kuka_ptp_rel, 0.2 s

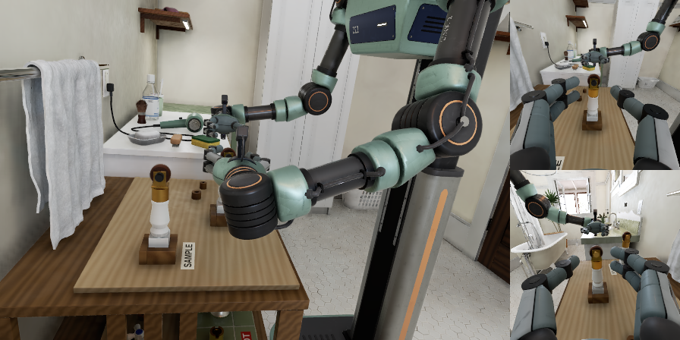R joints 7 7 72 97 -92 -11, 446 -57 218, 0 100 0, 100 0 0, 45, tips 0 -32 146, 12 30 146, -12 30 146. L joints 11 21 62 109 -100 -16, 446 182 217, 0 -100 0, -100 0 0, 45, tips 0 31 145, 12 -30 147, -12 -30 147. Torso joints 849. Base. Camera 517 817 395, -17 -94 -30, -98 15 10

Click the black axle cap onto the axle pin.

END
